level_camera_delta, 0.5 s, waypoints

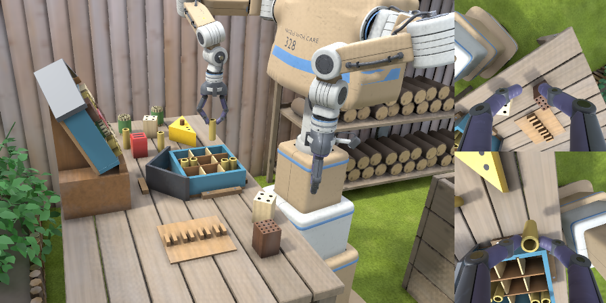R -29 576 1437, -1 100 0, 99 1 12, 20, tips 0 -19 145, 0 18 146. L 235 524 914, -1 100 0, -17 0 -98, 22, tips 0 20 146, 0 -19 147. Base. Camera 715, 2 44 90, 100 -4 0

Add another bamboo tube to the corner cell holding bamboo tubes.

R536464400501488500485t500510496i500485495 L500500499500500500500t500500500i500500500 B500500500
